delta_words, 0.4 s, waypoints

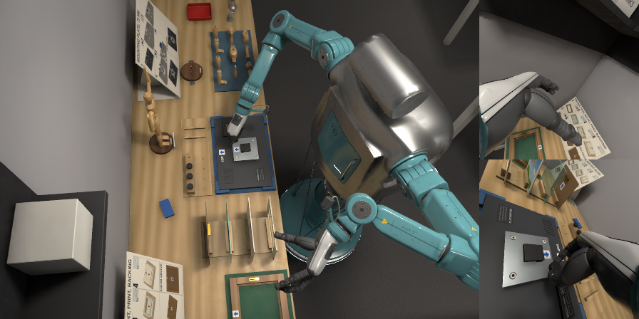R 22 1527 854, -1 100 -1, -60 -1 -80, 10, tips 15 29 124, 16 64 125, 6 45 63. L 119 982 224, -87 49 4, -1 -11 99, 96, tips 15 12 123, 21 -106 124, 4 -106 125. Base. Camera 1591, 2 90 44, 100 -3 0

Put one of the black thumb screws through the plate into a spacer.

R down 7 close 10t501512497i502488496m500500500 L tipaway 0
